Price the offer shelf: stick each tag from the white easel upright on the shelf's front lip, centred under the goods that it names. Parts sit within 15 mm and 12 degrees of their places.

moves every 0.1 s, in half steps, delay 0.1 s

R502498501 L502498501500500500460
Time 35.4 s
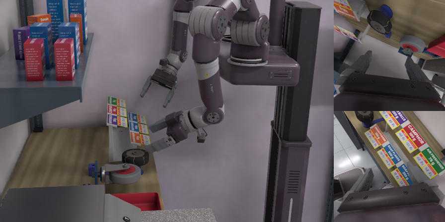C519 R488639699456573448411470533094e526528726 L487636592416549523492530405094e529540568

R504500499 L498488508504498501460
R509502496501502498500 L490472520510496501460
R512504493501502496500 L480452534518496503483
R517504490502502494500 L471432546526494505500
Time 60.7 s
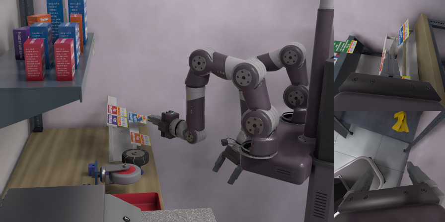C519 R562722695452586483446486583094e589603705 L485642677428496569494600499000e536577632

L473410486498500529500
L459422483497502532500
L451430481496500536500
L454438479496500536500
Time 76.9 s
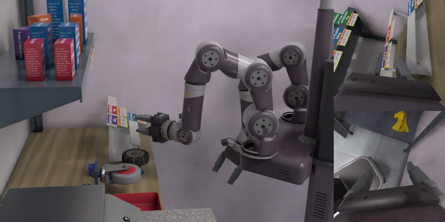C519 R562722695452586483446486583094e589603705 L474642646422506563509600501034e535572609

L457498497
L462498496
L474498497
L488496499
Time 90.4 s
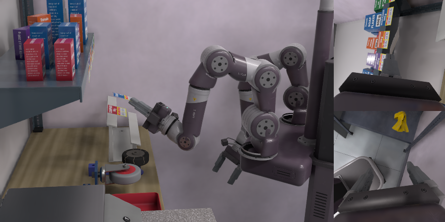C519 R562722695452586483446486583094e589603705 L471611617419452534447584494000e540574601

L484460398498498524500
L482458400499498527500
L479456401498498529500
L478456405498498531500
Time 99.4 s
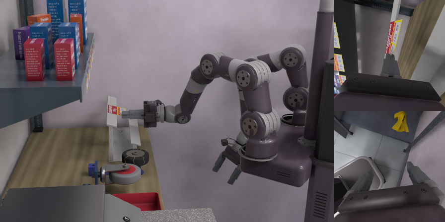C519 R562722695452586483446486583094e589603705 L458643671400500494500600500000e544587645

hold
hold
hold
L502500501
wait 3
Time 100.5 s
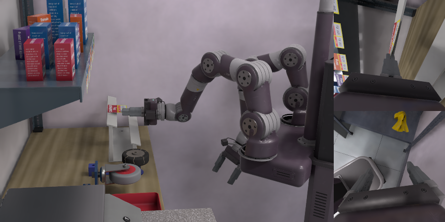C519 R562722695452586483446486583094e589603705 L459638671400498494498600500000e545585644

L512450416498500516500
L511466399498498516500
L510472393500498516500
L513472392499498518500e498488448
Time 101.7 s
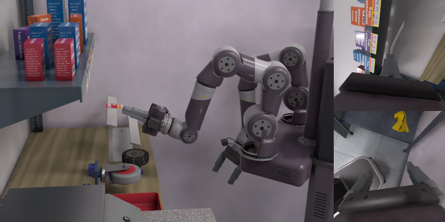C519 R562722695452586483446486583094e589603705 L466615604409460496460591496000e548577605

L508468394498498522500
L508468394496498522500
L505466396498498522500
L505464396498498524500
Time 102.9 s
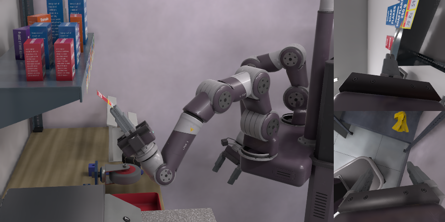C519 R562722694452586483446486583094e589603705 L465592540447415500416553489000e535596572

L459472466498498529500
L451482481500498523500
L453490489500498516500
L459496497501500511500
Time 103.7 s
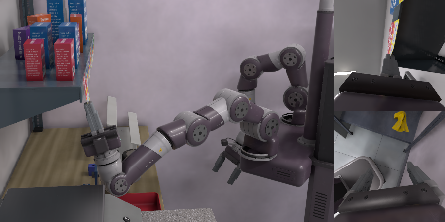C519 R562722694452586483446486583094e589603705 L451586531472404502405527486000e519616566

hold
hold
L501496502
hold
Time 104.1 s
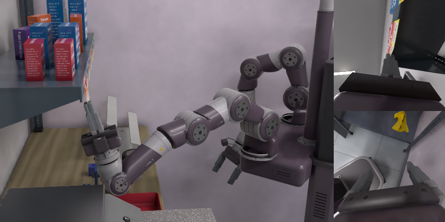C519 R562722694452586483446486583094e589603705 L450586531472404501405528486000e519616566

L503496503
hold
hold
hold
L498496501
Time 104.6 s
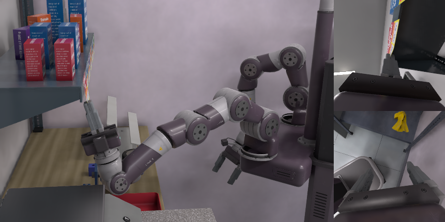C519 R562722694452586483446486583094e589603705 L450586531472404501405528486000e519616566

L492496500
L492496500
L492498500
hold
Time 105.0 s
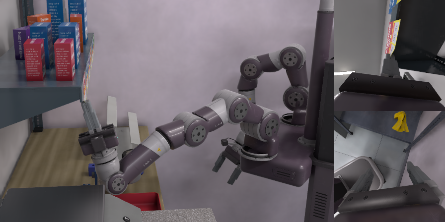C519 R562722694452586483446486583094e589603705 L449585531472404501405527486000e518618566

hold
hold
L496498499501500498524
hold
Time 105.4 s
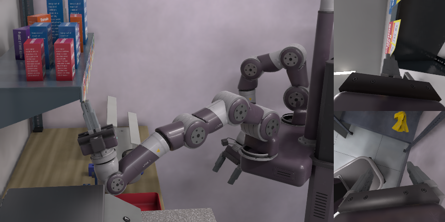C519 R562722694452586483446486583094e589603705 L449585531473404501405527487000e518619566

hold
hold
L506504500
L515518500
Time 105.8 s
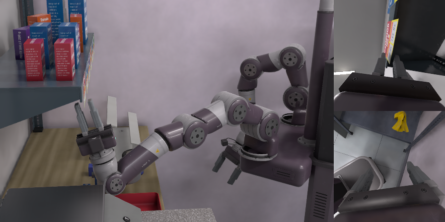C519 R562722694452586483446486583094e589603705 L447586531472404501405528487024e518619566

L524528502501500498520
L536526504500500492500e528488503
L556516509502502486500e551470512
L576506516501502480500e577454523
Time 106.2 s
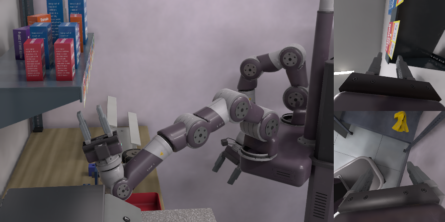C519 R562722694452586483446486583094e589603705 L453592531467405501406532487044e524615567

L584502520502502478500e590452528
L582502520502504478500
L568504516501504482500e570464523
Re502500499 L549502511502502486500e549476517
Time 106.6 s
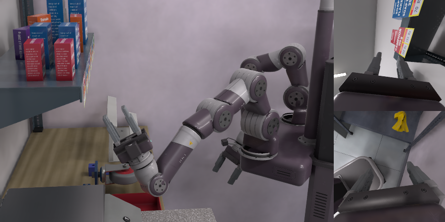C519 R562722695452586483446486583094e589603705 L470594535451413499413549490044e542605573

L529500508500502492500
L514498504
hold
hold
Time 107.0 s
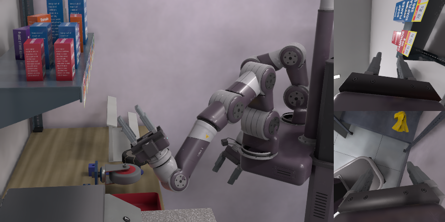C519 R562722694452586483446486583094e589603705 L475594536446416499416553491044e546603575

hold
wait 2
L504496501
hold
hold
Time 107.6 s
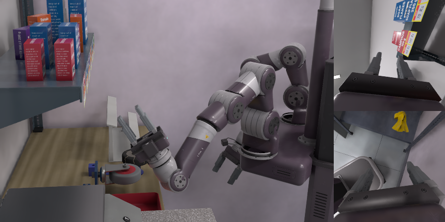C519 R562722694452586483446486583094e589603705 L476594536447415500416553491044e546603575

hold
hold
hold
hold
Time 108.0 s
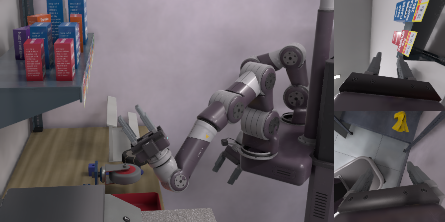C519 R562722694452586483446486583094e589603705 L476594536447415500416553491044e546603575

hold
hold
hold
hold
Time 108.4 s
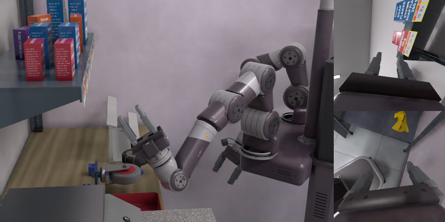C519 R562722694452586483446486583094e589603705 L476594536447415500416553491044e546603575

done
